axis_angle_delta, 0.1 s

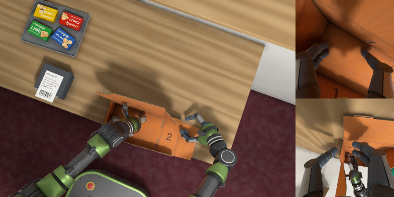R 601 -184 824, 6 71 -70, -96 -15 -23, 36, tips 0 -27 145, 12 26 147, -12 26 147. L 536 46 802, 26 20 -95, 53 -85 -4, 81, tips 0 50 146, 12 -47 147, -12 -48 146. Base. Camera 427 -83 2309, 14 6 -99, 40 -92 0

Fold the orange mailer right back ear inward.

right position: -1.4 2.7 -0.3; rotation: 0.27 0.61 0.74 2.3; thumb: 0.0 0.0 0.0; index: 0.0 0.0 0.0; middle: 0.0 0.0 0.0
left position: -0.2 0.2 -1.4; rotation: 0.51 0.86 0.01 1.0; gripper: 9.0; thumb: 0.0 0.9 0.0; index: 0.0 0.0 0.0; middle: 0.0 0.1 0.1
base: 0.0 0.0 0.0
